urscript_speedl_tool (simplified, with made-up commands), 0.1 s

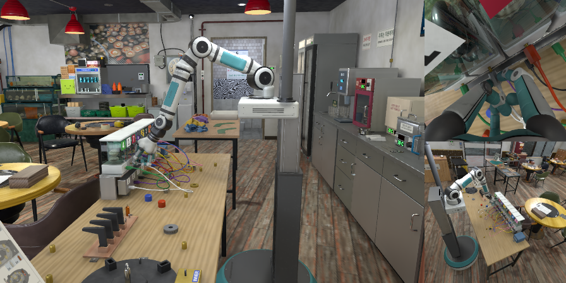R -389 447 1611, -59 81 3, 81 59 -4, 39, tips 0 28 100, 14 0 144, 16 22 108, -16 22 108, -13 0 144. Base. Camera 1418, 0 21 98, 100 1 0

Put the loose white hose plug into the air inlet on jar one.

speedl(in_tool([0.000, -0.012, 0.007, 0.02, 0.01, -0.01]), a=5)
rq_move(193)
set_thumb([0.000, 0.000, 0.000])
set_index([0.000, 0.000, 0.000])
set_middle([0.000, 0.000, 0.000])
set_ring([0.000, 0.000, 0.000])
set_little([0.000, 0.000, 0.000])
set_base([0.000, 0.000, 0.00])
